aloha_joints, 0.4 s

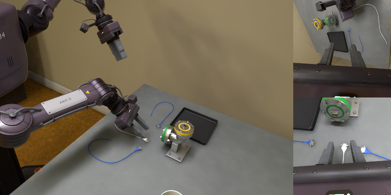R joints 67 -10 -86 64 -43 -60 -51, 578 203 50, 71 14 -69, 10 -99 -10, 36. L joints 33 111 -5 140 -63 12 27, 423 297 296, 58 -13 -80, -70 42 -58, 35. Torso joints 704. Camera 819 -459 722, -28 76 -58, 92 39 7
[0.578, 1.932, -0.082, 2.436, -1.104, 0.217, 0.464, 0.32, 1.162, -0.175, -1.507, 1.126, -0.757, -1.049, -0.897, 0.33, 0.704]

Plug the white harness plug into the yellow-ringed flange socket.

[0.585, 1.934, -0.084, 2.437, -1.106, 0.221, 0.465, 0.32, 1.159, -0.189, -1.508, 1.104, -0.759, -1.055, -0.898, 0.33, 0.703]
